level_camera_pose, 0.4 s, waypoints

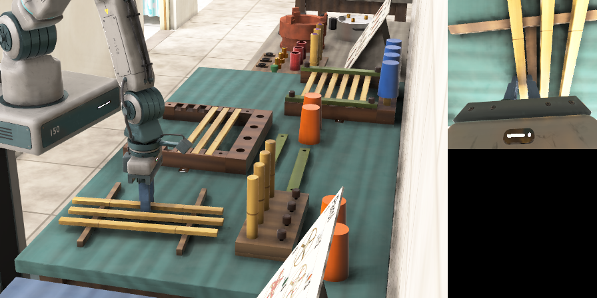R -164 738 1418, 0 100 0, -16 0 -99, 19. Base. Camera 1542, 0 40 92, 100 0 0
R459685604500600500484500401019 B500500500

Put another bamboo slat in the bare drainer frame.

R459679604500600500484500401000 B501500500
